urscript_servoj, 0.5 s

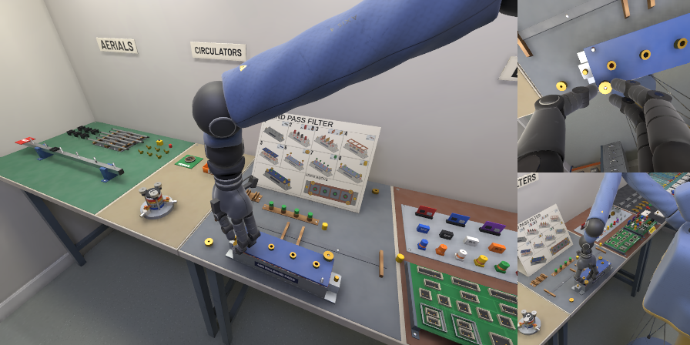R joints 122 -3 -106 116 -61 23 -33, 492 211 96, -2 -4 -100, -46 -89 4, 20, tips 0 -22 176, 15 21 177, -15 20 178. Torso joints 595. Camera 140 27 577, 78 27 -57, 32 -95 0
servoj([2.1302, -0.0548, -1.8565, 2.0239, -1.0657, 0.4038, -0.5770])
rq_move(222)
set_thumb([0.000, -0.022, 0.176])
set_index([0.015, 0.021, 0.177])
set_middle([-0.015, 0.020, 0.178])
set_torso([0.595])

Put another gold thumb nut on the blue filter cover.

servoj([2.2127, -0.1287, -1.8690, 1.9398, -1.0064, 0.4616, -1.1196])
rq_move(204)
set_thumb([0.000, -0.027, 0.177])
set_index([0.015, 0.026, 0.178])
set_middle([-0.015, 0.026, 0.178])
